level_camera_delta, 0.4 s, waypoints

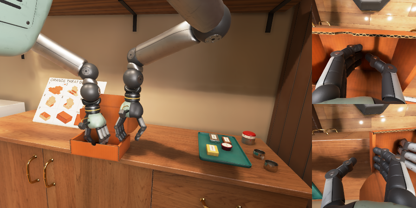R -89 268 616, -2 100 1, -98 -2 18, 41, tips 0 -27 145, 23 31 149, 0 31 149, -23 33 149. L -236 333 644, 11 99 -3, -97 11 23, 6, tips 0 12 144, 23 -13 147, 0 -12 147, -23 -12 147. Base. Camera 354, 1 21 98, 100 -6 0

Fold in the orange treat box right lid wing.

R545446504506500535496t500500500i500496498m500496498r500495498 L500513499500500499513t500512505i500500500m500500500r500500500 B500500500
